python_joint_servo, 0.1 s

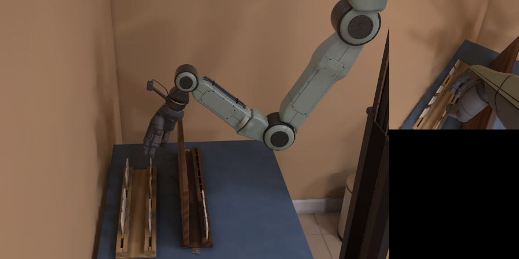R joints 6 21 107 3 -106 87, 671 -3 217, 32 62 -72, 22 -79 -58, 27, tips 19 33 148, 31 79 150, 8 79 150, -13 48 80. Torso joints 765. Camera 616 1314 1060, -6 -86 -50, -100 6 0
arm.servo_j([0.099, 0.374, 1.866, 0.059, -1.847, 1.525])
arm.gripper.move(0.027)
arm.move_thumb(0.019, 0.033, 0.148)
arm.move_index(0.031, 0.079, 0.150)
arm.move_middle(0.008, 0.079, 0.150)
arm.move_ring(-0.013, 0.048, 0.080)
torso.move(0.765)

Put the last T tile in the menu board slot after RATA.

arm.servo_j([0.129, 0.468, 1.659, 0.133, -1.884, 1.735])
